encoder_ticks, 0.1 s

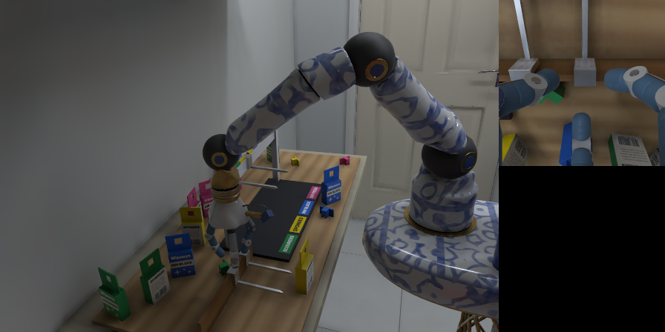R joints -47 38 -22 91 17 54 -40, 491 268 111, -1 0 -100, 50 86 -1, 44, tips 0 -30 146, 26 15 147, -26 15 147. Torso joints 582. Base. Camera 147 926 673, 36 -83 -42, -93 -37 -7
1510,2486,1797,3083,2238,2666,1592,44,0,-30,146,26,15,147,-26,15,147,582,0,0,2048

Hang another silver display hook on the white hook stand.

1513,2490,1800,3078,2241,2661,1591,44,0,-30,146,26,15,147,-26,15,147,582,0,0,2048
